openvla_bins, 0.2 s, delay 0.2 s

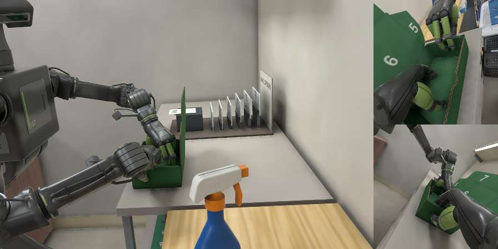R -117 144 961, 9 71 70, 3 -70 71, 11, tips 14 36 122, 23 61 126, 3 62 127, -11 42 56, -22 42 51. L -86 127 1096, 7 95 29, -67 -17 73, 69, tips 16 -7 125, 24 -90 125, 7 -91 125, -10 -41 64, -22 -40 58. Base. Camera 1272, -7 -95 -29

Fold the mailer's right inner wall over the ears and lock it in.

128 126 130 104 128 130 16 126 108 136 130 142 134 126 143 136 128 128 128 128 128 128 128 128 128 128 128 128 188 128 128 128 128 128 128 128 128 128 128 128 128 128 128 128 128 128 128
